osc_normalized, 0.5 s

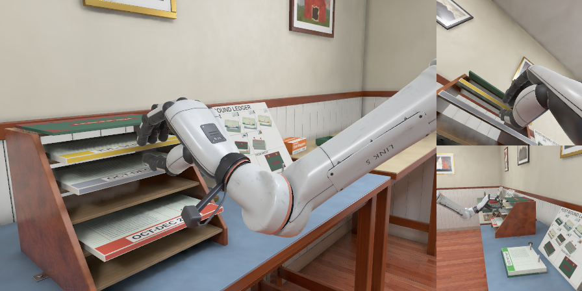R 822 536 245, 97 9 -24, 24 2 97, 16, tips 22 31 176, 29 67 172, 7 68 170, -17 68 165, -39 81 155. Base. Camera 241 855 351, 74 -64 -18, -66 -75 -2

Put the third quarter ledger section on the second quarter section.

[0.178, 0.014, 0.002, 0.000, 0.000, 0.000, 0.76, 0.000, 0.000, 0.000, 0.000, 0.000, 0.000, 0.000, 0.000, 0.000, 0.000, 0.000, 0.000, 0.000, 0.000, 0.000, 0.000, 0.000, 0.000]
